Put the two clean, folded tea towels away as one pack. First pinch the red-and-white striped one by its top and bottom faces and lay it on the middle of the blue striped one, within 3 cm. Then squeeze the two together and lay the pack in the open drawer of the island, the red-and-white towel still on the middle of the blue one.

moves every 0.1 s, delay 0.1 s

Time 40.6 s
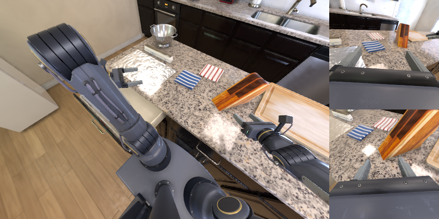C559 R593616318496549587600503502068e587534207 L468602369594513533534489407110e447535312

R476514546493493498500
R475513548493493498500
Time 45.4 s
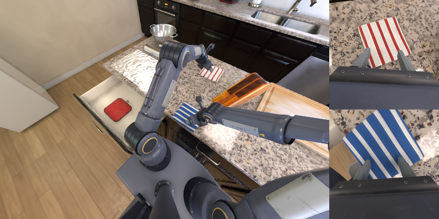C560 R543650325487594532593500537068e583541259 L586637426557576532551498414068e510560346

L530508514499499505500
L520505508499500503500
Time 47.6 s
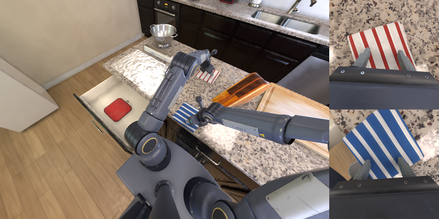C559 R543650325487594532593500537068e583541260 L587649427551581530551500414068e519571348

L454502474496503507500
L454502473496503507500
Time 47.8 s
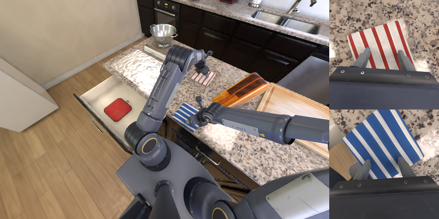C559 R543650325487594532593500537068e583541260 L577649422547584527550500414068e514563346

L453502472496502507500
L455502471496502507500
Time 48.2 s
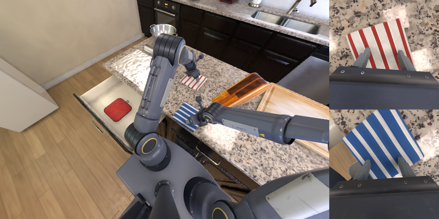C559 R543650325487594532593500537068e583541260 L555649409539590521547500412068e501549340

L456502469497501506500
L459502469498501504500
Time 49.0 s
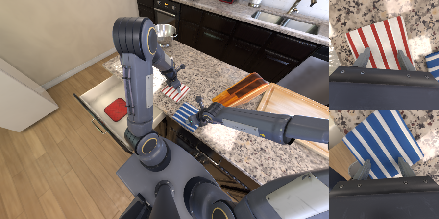C559 R543650325487594532593500537068e583541260 L521650385531594516546500411068e481536328

L462501464
L463501464499501502500
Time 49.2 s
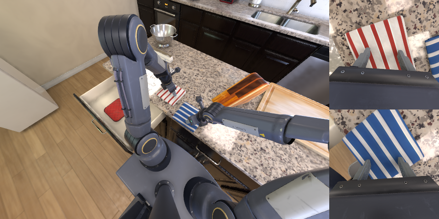C559 R543650325487594532593500537068e583541260 L511650376529594515546500411068e472533321

L464501465
L466501465499500502500
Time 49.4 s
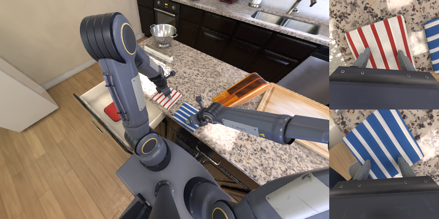C559 R543650325487594532593500537068e584541260 L505650371529595515546500411068e469532318

L475501474
L484501482499500501500
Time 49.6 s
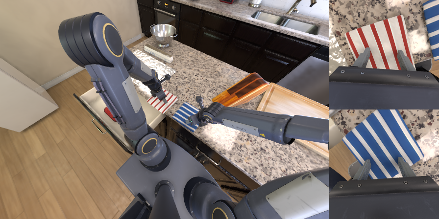C559 R543650325487594532593500537068e584541260 L497650362528595515546500411068e461531310

L491501490
hold
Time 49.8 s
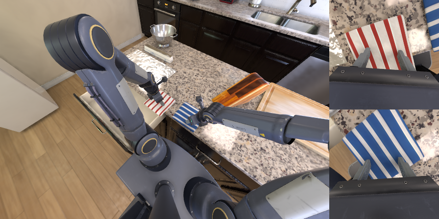C559 R543650325487594532593500537068e584541260 L494650360528595514546500411068e459531309

hold
hold
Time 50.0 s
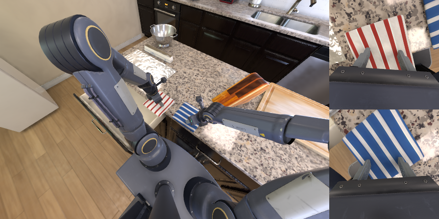C559 R543650325487594532593500537068e584541260 L494650359528595514546500411068e459531309

R500492498 L498491497498498497500
R500482499500498500500 L497481494496495494485
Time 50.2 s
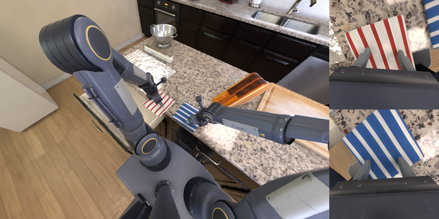C559 R543650325487594531593500537068e584541260 L493649359528595514546499411068e459531309

R500478504500492500500 L494478492495492490500
R500483509500486500500 L492483491494490488500
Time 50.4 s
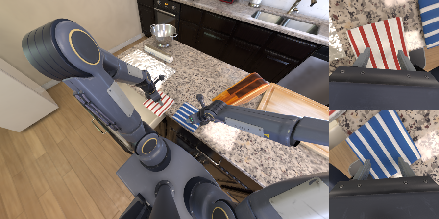C559 R543645325486594531592500540068e585540257 L493645357533594512550493414068e454531304

R501491512500483501500 L491490491493490487500
R501497512501481501500e517515509 L489496490493490487500
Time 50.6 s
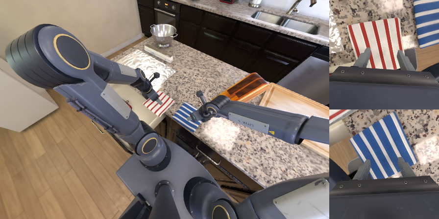C559 R543642328483594529586500551068e589542257 L491642356541591510556484418058e450531300

R500500511501481500500 L488498490494490487500
R500500511501483500500 L487498490494490487500
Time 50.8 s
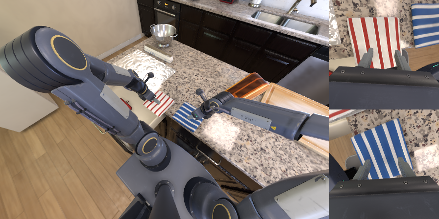C559 R544642331478594527578500563068e593545259 L488641354549587509559474424053e449531298

R501500508500487500500 L487498490493490487500
R501500504500492500500 L488498490493490487500
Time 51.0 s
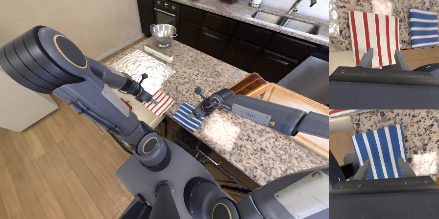C559 R544642334475594524570500572068e596549261 L485641352557581509562464430053e449531298

R500500501500496500500 L488498490493491487500
L487497490494491487500
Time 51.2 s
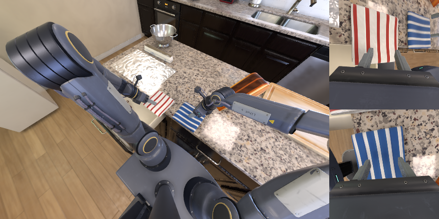C559 R544642334474594523566500575068e598551263 L483640350565576510563454437053e451531300

L487497491494490487500
L487497491493490487500
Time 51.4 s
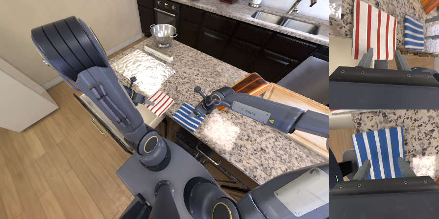C559 R544642335474594522566500575068e598552263 L480640348571569511562445444053e457531307

L488498492493490487500
L489498492494490486500
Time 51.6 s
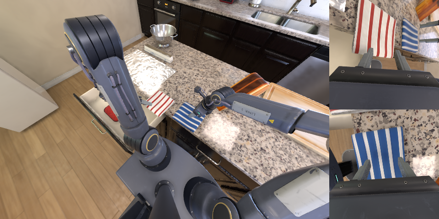C559 R544642334474594522566500575068e598552263 L476639346578561514560434454053e464535322

L490499492494490486500
L490501493493490487500
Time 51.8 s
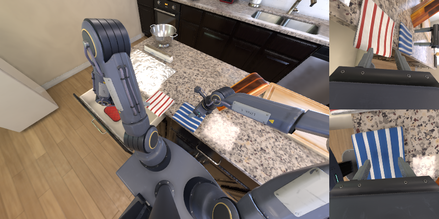C559 R544642334474594522566500575068e598552263 L474639345583553518556426462053e464540332

L492502495493490486500
L493503496494490486500
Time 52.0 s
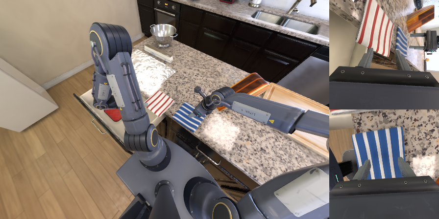C559 R544642334474594523566500575068e598552263 L472640344585548521552421468053e462543336

L494505496494490487500
L495506497493490487500e477529520
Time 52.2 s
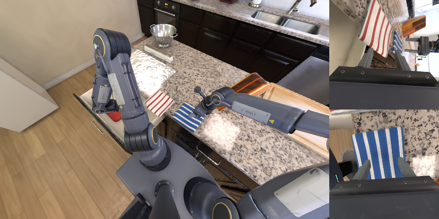C560 R544642334474594522566500575068e598552263 L470641343589538527544413478053e457553345

L497507498493490487500e474525512
L498509499493490487500e472525508
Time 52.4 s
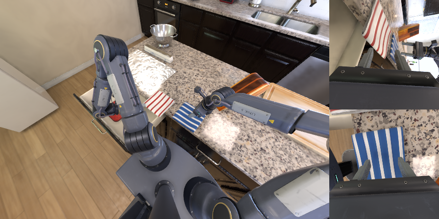C560 R544642334474594523566500575068e598552263 L469643343590530532536408486053e451559348

L499510500494490487500e472526506
L500511500494490487500e473526504
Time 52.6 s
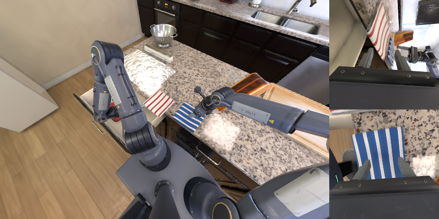C559 R544642334474594522566500575068e598552263 L469645344590525536530405491053e448562349

L500512501493490487500e473527502
L500511501494491487500e473525499
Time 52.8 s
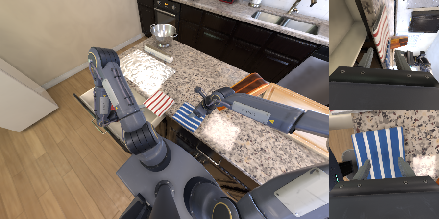C560 R544642334474594522566500575068e598552263 L469647344589518542520402498053e442568350

L500509500495492490500e479520498
L500506500496494493500e486514498
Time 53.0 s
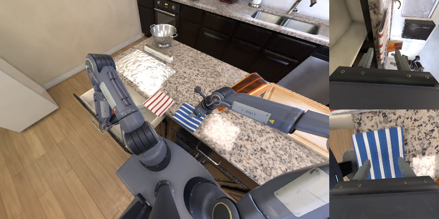C559 R544642334474594522566500575068e598552263 L469650344587511547510401504053e436574350

hold
hold
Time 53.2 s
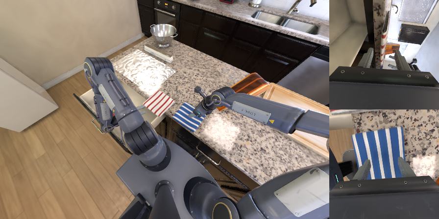C559 R544642334474594522566500575068e598552263 L469651345586508550506400507053e432577349

L500500498
L500500498500500500500
hold
